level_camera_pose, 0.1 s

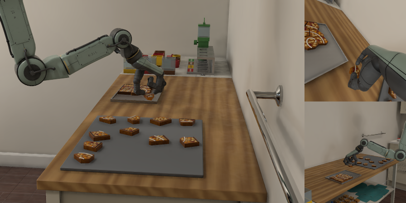R -4 465 1794, 0 100 -1, 94 0 35, 19, tips 23 30 129, 23 82 131, 8 54 76, -13 52 67. Base. Camera 513, 0 26 96, 100 -1 0
R499616699500600499594500535019t500500500i500500500m500500500r500500500 B500500500

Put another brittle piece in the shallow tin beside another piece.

R496616714500600500592500538004t500504498i501494498r500499501
